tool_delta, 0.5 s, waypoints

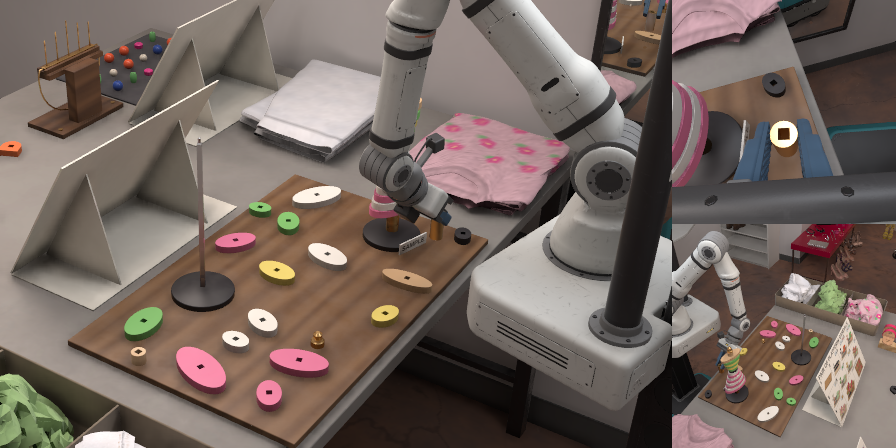R 223 1024 1706, 48 71 52, 73 1 -68, 23. Camera 1144, 2 52 85, 100 -4 0

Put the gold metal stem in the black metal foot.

R492439366550500450478
